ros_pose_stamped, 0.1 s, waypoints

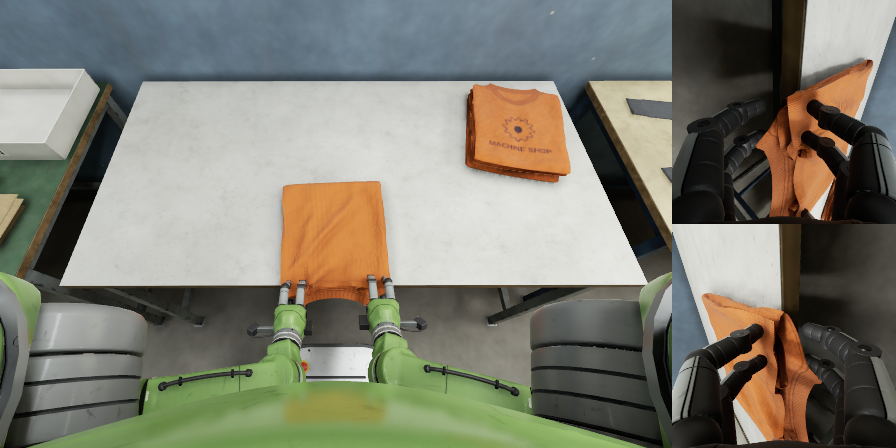R 297 -102 9, 76 0 -65, -65 0 -76, 37, tips 19 -28 147, 18 25 146, -18 26 146, -18 -27 146. L 287 99 -1, 77 0 -64, 64 0 77, 39, tips 19 29 146, 18 -26 147, -18 -26 147, -18 27 146. Base. Head 0 63. Camera 93 0 773, 45 0 -89, 0 -100 0
right_pose: {position: {x: 0.2970, y: -0.1020, z: 0.0093}, orientation: {x: -0.642, y: 0.640, z: -0.297, w: 0.299}}
right_gripper: {position: 0.0370}
right_thumb: {thumb_x: 0.0186, thumb_y: -0.0276, thumb_z: 0.1467}
right_index: {index_x: 0.0184, index_y: 0.0254, index_z: 0.1461}
right_middle: {middle_x: -0.0184, middle_y: 0.0256, middle_z: 0.1461}
right_ring: {ring_x: -0.0184, ring_y: -0.0269, ring_z: 0.1462}
left_pose: {position: {x: 0.2873, y: 0.0990, z: -0.0014}, orientation: {x: 0.641, y: 0.641, z: 0.297, w: 0.300}}
left_gripper: {position: 0.0393}
left_thumb: {thumb_x: 0.0188, thumb_y: 0.0295, thumb_z: 0.1463}
left_index: {index_x: 0.0184, index_y: -0.0258, index_z: 0.1467}
left_middle: {middle_x: -0.0184, middle_y: -0.0260, middle_z: 0.1467}
left_ring: {ring_x: -0.0184, ring_y: 0.0273, ring_z: 0.1460}
base: {forward: 0.0000, left: 0.0000, turn_left: 0.000}
head: {pan: -0.001, tilt: 1.101}

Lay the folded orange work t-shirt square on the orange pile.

right_pose: {position: {x: 0.3030, y: -0.1020, z: 0.0073}, orientation: {x: -0.644, y: 0.641, z: -0.294, w: 0.296}}
right_gripper: {position: 0.0369}
right_index: {index_x: 0.0184, index_y: 0.0257, index_z: 0.1453}
right_middle: {middle_x: -0.0184, middle_y: 0.0259, middle_z: 0.1454}
right_ring: {ring_x: -0.0184, ring_y: -0.0265, ring_z: 0.1453}
left_pose: {position: {x: 0.2875, y: 0.0990, z: -0.0027}, orientation: {x: 0.640, y: 0.643, z: 0.298, w: 0.297}}
left_gripper: {position: 0.0376}
left_thumb: {thumb_x: 0.0187, thumb_y: 0.0281, thumb_z: 0.1454}
left_index: {index_x: 0.0184, index_y: -0.0257, index_z: 0.1467}
left_middle: {middle_x: -0.0184, middle_y: -0.0259, middle_z: 0.1467}
